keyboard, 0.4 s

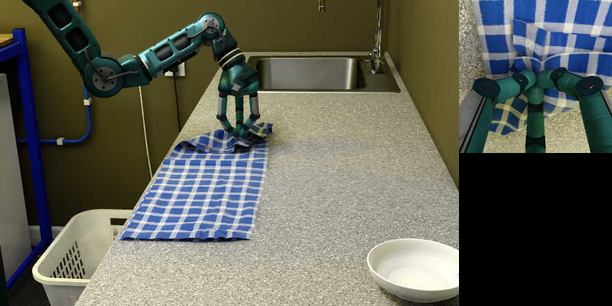R 11 479 1468, 0 100 0, -85 0 53, 2, tips 0 -9 153, 9 5 150, -8 5 153. Camera 1432, -1 34 94, 100 3 0

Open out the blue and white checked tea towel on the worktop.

> a6 r12 w9 x2
